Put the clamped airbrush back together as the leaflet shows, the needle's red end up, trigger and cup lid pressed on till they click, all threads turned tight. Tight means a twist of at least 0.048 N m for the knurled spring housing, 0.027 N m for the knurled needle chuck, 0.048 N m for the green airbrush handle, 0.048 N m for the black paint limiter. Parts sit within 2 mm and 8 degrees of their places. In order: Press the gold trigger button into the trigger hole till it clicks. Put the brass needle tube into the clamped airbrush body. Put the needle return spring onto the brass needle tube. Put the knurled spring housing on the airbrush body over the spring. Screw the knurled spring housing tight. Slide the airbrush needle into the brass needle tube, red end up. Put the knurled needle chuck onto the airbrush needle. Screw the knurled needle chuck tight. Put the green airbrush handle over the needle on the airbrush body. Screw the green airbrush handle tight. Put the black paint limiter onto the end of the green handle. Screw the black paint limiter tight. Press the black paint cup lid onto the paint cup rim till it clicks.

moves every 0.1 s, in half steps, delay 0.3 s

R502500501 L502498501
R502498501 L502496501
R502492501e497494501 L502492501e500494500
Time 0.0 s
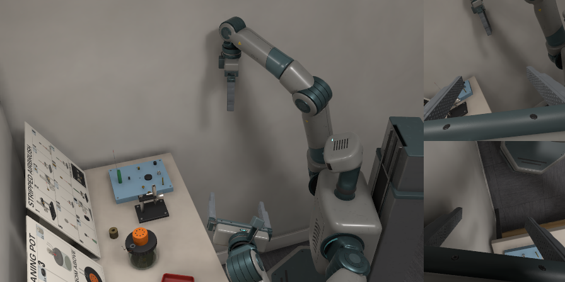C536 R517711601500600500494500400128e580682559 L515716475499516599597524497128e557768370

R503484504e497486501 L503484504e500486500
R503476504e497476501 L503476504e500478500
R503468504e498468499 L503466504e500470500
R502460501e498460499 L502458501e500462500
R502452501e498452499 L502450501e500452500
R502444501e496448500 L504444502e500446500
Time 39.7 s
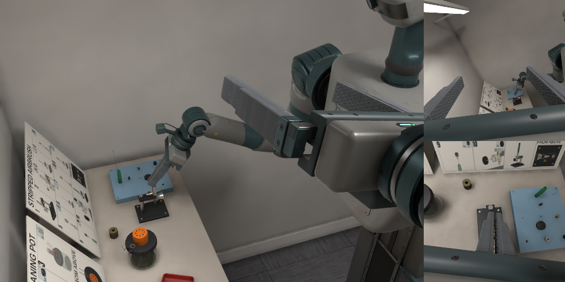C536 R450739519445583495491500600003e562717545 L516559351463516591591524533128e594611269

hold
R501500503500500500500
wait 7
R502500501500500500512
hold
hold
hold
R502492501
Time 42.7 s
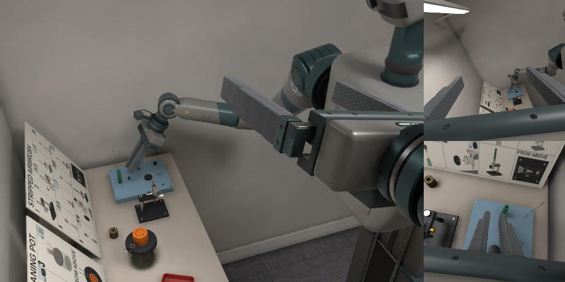C536 R426751550446581477462502593018e546703560 L516559351463516591591524533128e594611269

hold
hold
hold
hold
hold
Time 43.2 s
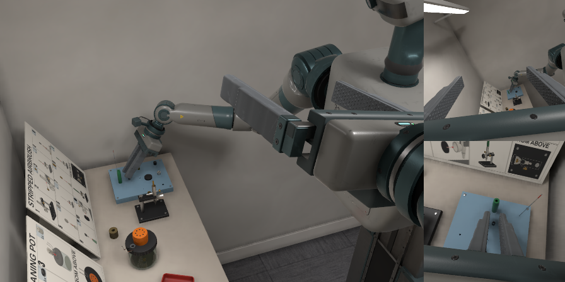C536 R424758553446581476460501592018e545704560 L516559351463516591591524533128e594611269

R501498498
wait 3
R502502501e502508492
R504506502501500503500
R504510502
R502510501
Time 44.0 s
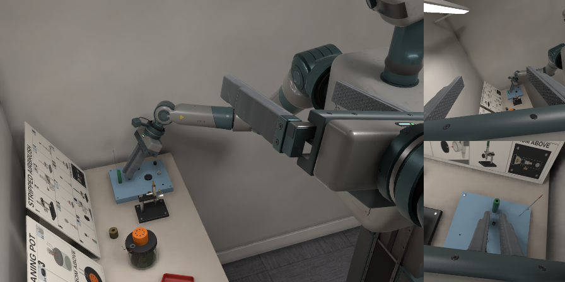C536 R424758553446581476460501592018e545704559 L516559351463516591591524533128e594611269

R502510501
R502508501
hold
hold
hold
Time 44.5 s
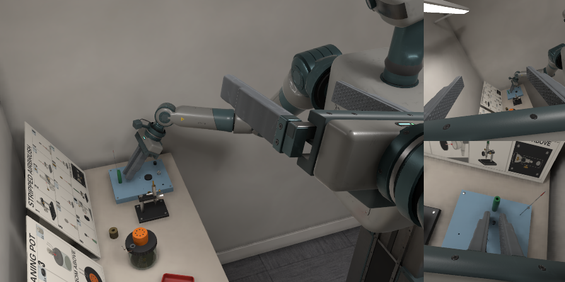C536 R424760553445580476460500592018e545706558 L516559351463516591591524533128e594611269

R502498501500500500481
hold
hold
hold
hold
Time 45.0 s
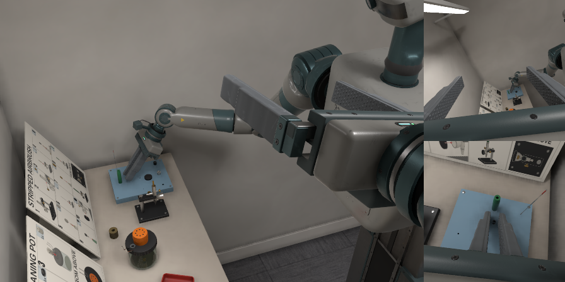C536 R424761553445580476460500592006e545706558 L516559351463516591591524533128e594611269

hold
R503474499
R504450496500502500500
R516422481500506500500
R531408464500512500500e527498509
R546402443500518500500e537508498
R559406427499522497500e540518486
R567412415498526499500e539526475
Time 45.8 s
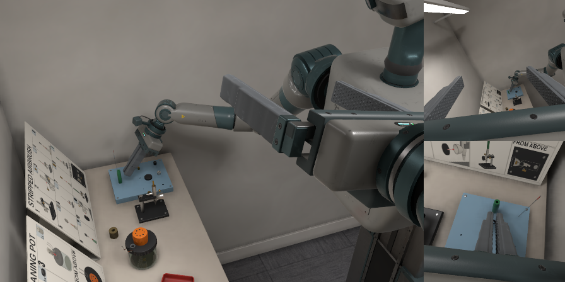C536 R425753551445580478462500593006e548704560 L516559352463516591591524533128e594612269

R572422409498528499500e535532466
R575430403500528500500e530536457
R578438402500526500500e522538451
R573456407500522500500
R564474420497516501500
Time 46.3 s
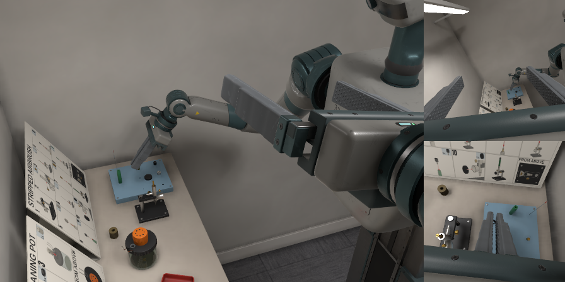C536 R437735536442581487478500598006e556709555 L516559351463516591591524533128e594611269

R544496444497510501500
R526512470
R512518486
R504516496
hold
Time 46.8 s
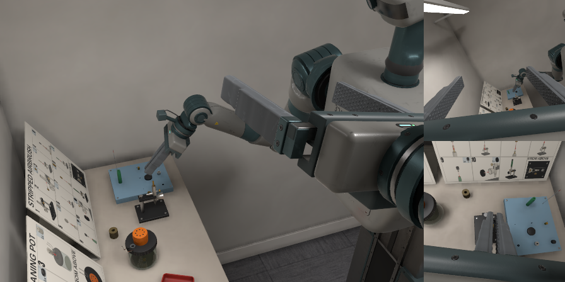C536 R449729520440580494491500600006e561716547 L516559351463516591591524533128e594611269

R502504501
hold
hold
hold
R501500503
